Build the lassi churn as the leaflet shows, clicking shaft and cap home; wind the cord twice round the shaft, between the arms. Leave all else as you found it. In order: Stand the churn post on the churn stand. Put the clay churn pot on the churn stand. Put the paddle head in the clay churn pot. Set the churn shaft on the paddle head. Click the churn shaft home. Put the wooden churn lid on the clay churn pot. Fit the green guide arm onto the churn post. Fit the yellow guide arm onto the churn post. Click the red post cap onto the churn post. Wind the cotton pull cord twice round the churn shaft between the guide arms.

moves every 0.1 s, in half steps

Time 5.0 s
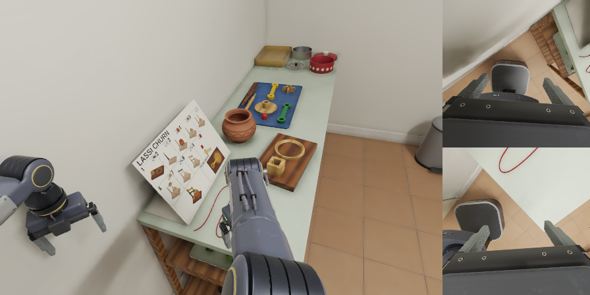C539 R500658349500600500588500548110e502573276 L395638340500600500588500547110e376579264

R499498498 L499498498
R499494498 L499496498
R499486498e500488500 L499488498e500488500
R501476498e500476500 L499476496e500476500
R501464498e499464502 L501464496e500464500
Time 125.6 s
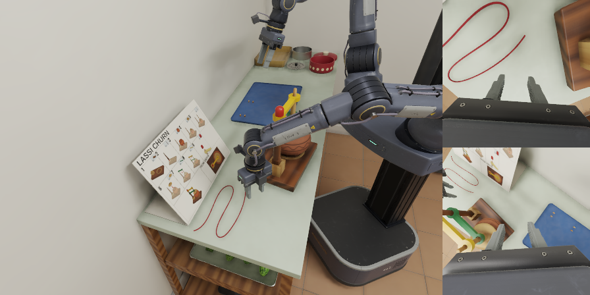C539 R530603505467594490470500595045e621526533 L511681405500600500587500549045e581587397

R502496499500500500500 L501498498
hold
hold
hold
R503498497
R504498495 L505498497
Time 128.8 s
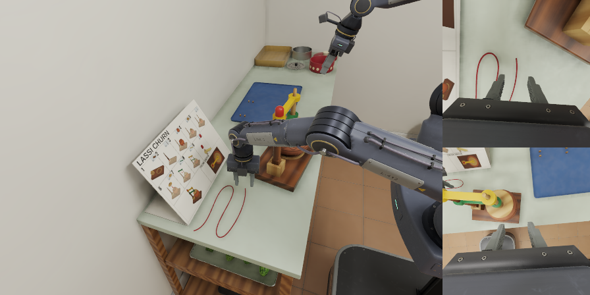C539 R582602480469594514540500592045e671526441 L502681417500600500598500480045e550587365

hold
hold
hold
hold
hold
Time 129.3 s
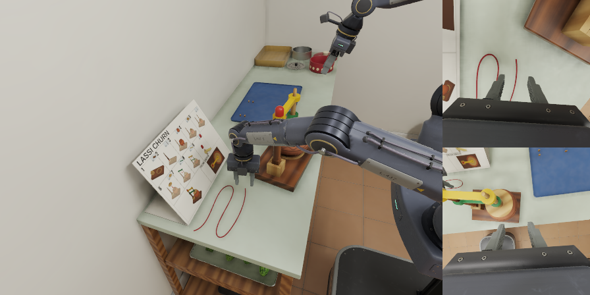C539 R583602479469594514541500591045e671526440 L503681417500600500598500479045e550587365

L502518494500496500500
L503538490500492500500
L503552488500492500500
L500550492
L501546496500498500500
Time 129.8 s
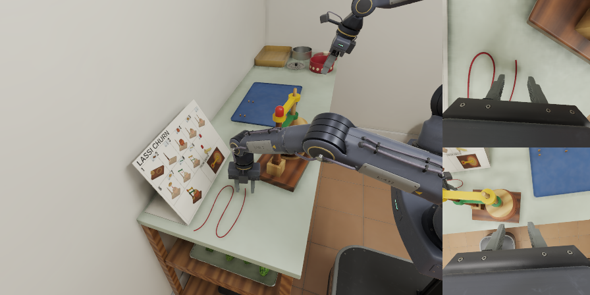C539 R583602479469594514541500591045e671526440 L503690416500600500599500484045e549592365

L501538498
L501522498
hold
hold
hold
L503502497500500500460
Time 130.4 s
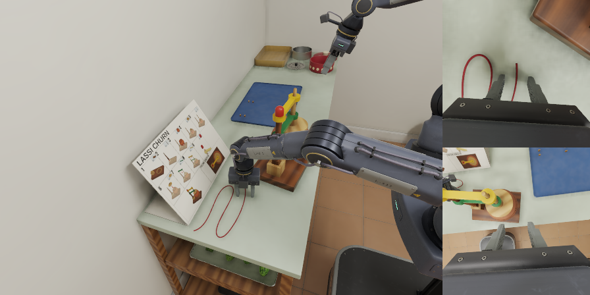C539 R583602479469594514541500591045e671526440 L503695416500600500599500484045e549597366

L503502497500500500460
L503502497500500500460
hold
hold
L501502498500500500466
hold
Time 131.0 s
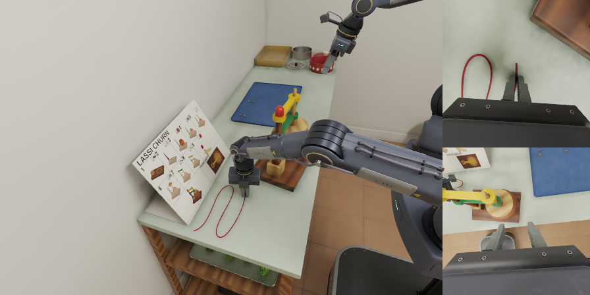C539 R583602479469594514541500591045e671526440 L503695416500600500599500484005e549597366

hold
hold
hold
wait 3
R480502488500502500500 L503480497
R456506480 L505460497504498501500
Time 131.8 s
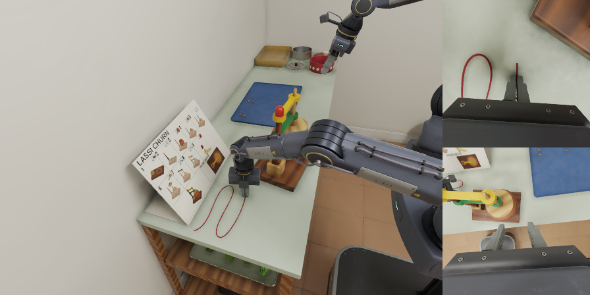C539 R583602479469594514541500591045e669526440 L503695416500600500599500484002e549596366

R428510468499504498500 L510450501511494505500
R411514461499506496500 L523454500520488510500
R401516458499506496500 L531462500526484511500
R400516458499506498500 L533468501530482512500
R400516458499506498500 L535470501532482513500
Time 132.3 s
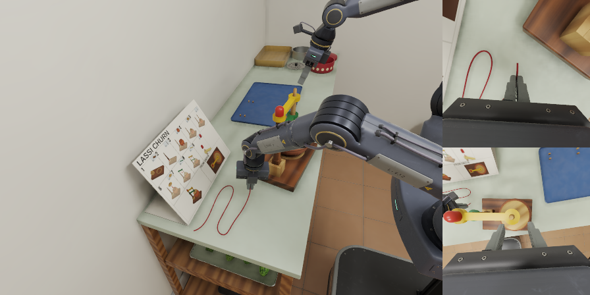C539 R558607470473595514546500589045e644525434 L508684416490598518599510497002e550575358

R401518458499506498500 L537468502532482513500
R407526460497508497500 L538468504530482512500
R414538464497508497500 L539466511529482514500
R437542474499508498500 L540466513531482515500
R463538484499506498500 L541464515531482515500
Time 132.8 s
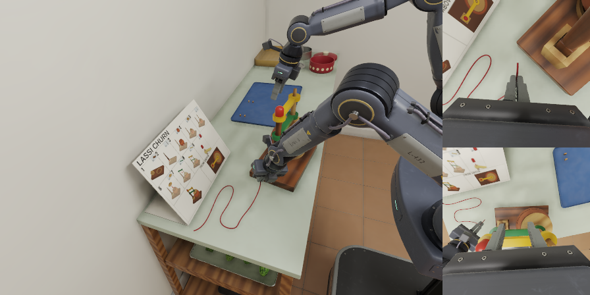C539 R535615460478596514552500586045e619534428 L518676418474587541596521518002e558560356

R486520492 L543460516531482515500
R497506497 L544458520531480515500
L544458522531480515500
L546460523531482515500
L546458523531482515500
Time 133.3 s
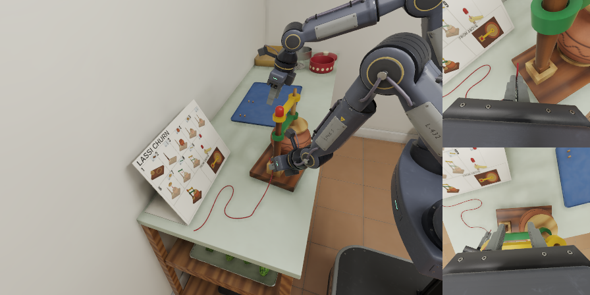C539 R533618459478597514553500585045e616535428 L529665423455569557588525540002e575552368

L546456523531482515500
L546458521531482515500
L546458521530482512500
L546456521530482512500
L548456521531480515500
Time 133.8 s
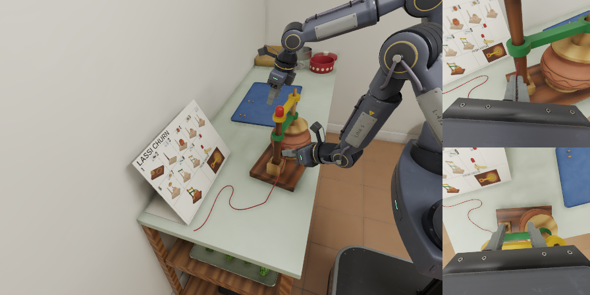C539 R533618459478597514553500585045e616535428 L541654429438545564577520561002e588551378

L547456519533480515500
L547456517531482515500
L547456517531482515500
L547456517531480515500
L546458515529480514500
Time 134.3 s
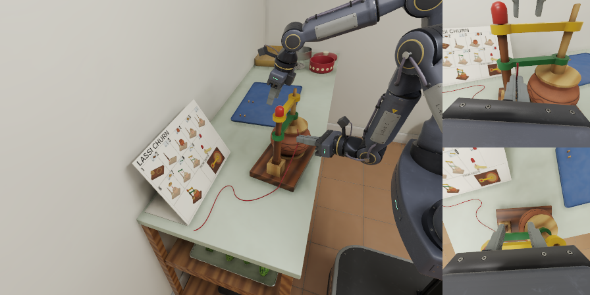C539 R533618459478597514553500585045e616535428 L554643434422517560562510578002e602555387

L544460512527484514500
L537468510524488511500
L525476507517490507500
L512488503509494505500
L504496499
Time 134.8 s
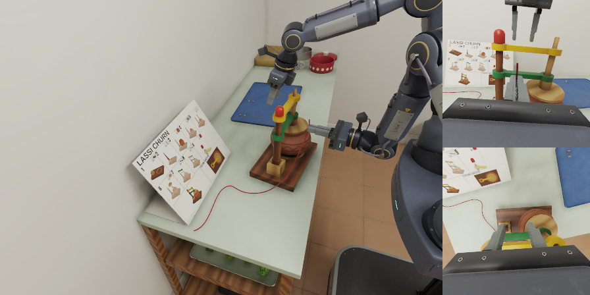C539 R533618459478597514553500585045e616536428 L561635437415500553553500585002e610558391

hold
hold
hold
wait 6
L485498517
L468500535
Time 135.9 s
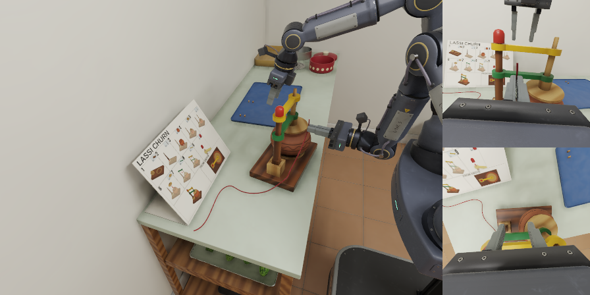C539 R533618459478597514553500585045e616536428 L561635437415500553553500585002e610559392

L451502549
L440500554
L434500552
L431498547
L435494540
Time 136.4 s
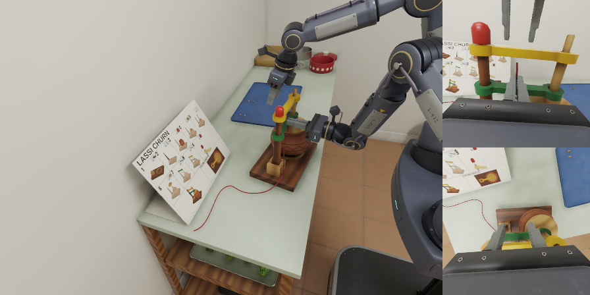C539 R533618459478597514553500585045e616535428 L546636451415500552552500585002e602563393

L438490537
L448484529
L461480522
L478482511
hold
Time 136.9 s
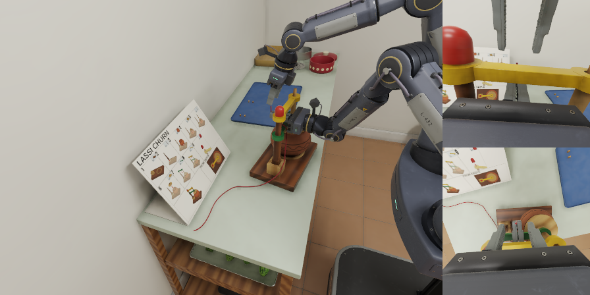C539 R533618459478597514553500585045e616535428 L532632460415500553553500585002e596565392

hold
hold
R500520500
R496542501500502500500
R495552503
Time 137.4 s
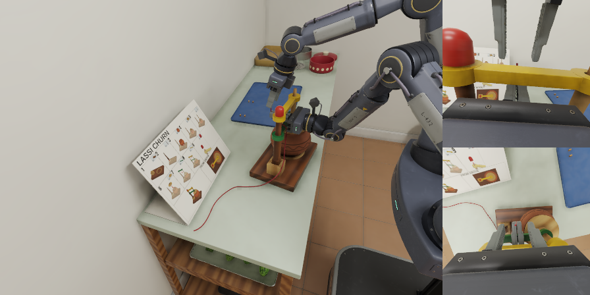C539 R532622460478597514553500585045e614537428 L532632460415500553553500585002e596565392

R496544501
R498526499
hold
hold
hold
R502498499500500500460
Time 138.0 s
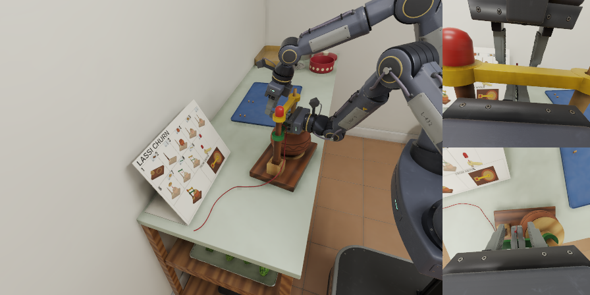C539 R532629460478597514553500585045e612539428 L532632460415500553553500585002e596565392

R502498499500500500460
R501498498500500500460
R501498496
R501498496500500500464
hold
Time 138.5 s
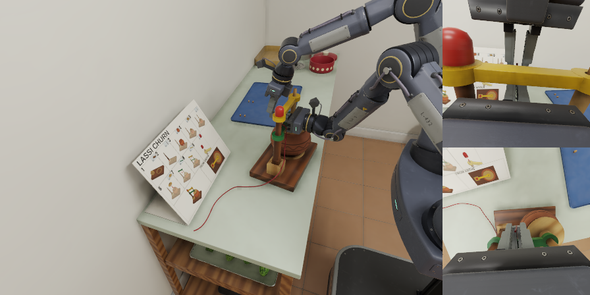C539 R532629460478597514553500585008e612539428 L532632460415500553553500585002e596565392

hold
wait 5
L501498498500500500540
L501498498500500500540
L502498499500500500540
L502498499500500500540
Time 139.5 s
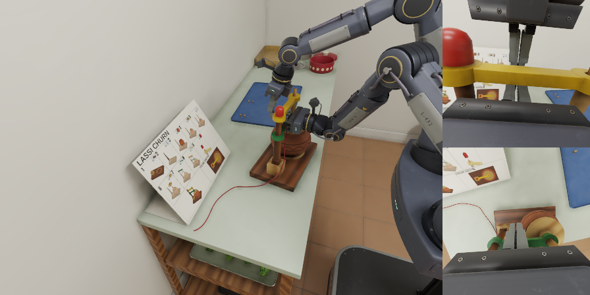C539 R532629460478597514553500585001e612539428 L532632460415500553553500585011e596565392

L502498499500502500540
L501498498500500500532
hold
hold
R510494503 L511500491
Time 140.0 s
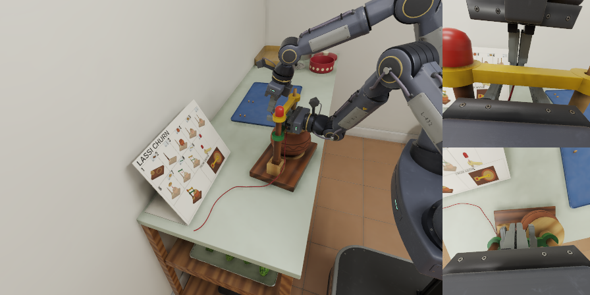C539 R532629460478597514553500585001e612539429 L532632460415500553553500585050e596565392

R520488512 L524500482
R532488534 L543498470
R543494562 L561498459
R553500581 L573500452
R561502589e527496538 L579502445
